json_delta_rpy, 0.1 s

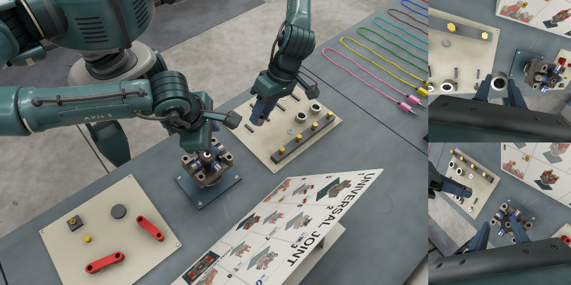R 484 15 191, 4 40 -92, 73 -63 -25, 44. L 472 179 135, -1 -32 -95, -1 -95 32, 34. Base. Camera 761 -211 716, -43 35 -83, 62 78 1

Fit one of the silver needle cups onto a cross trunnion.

{"right": {"position": {"x": -5.3, "y": 1.8, "z": 8.4}, "rotation": {"roll": 3.3, "pitch": -3.9, "yaw": 6.2}}, "left": {"position": {"x": -4.0, "y": -18.2, "z": 13.8}, "rotation": {"roll": -4.8, "pitch": 0.3, "yaw": 0.0}, "grip": 0.26}}
